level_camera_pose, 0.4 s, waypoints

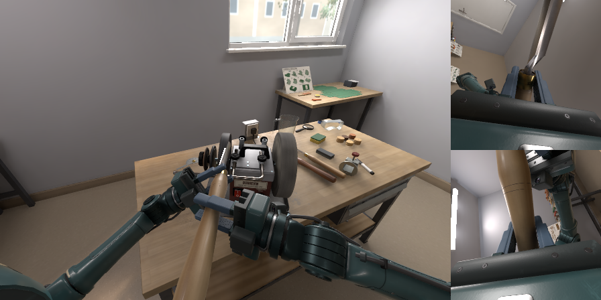R -45 286 243, -91 3 42, -1 100 -10, 32. L -1 299 360, 87 -48 12, -50 -84 20, 26. Base. Head 16 32. Camera 638, 0 54 84, 100 0 0
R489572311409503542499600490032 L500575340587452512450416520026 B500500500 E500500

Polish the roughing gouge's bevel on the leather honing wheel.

R488573310410503542498599489046 L499576339594467511465409520000
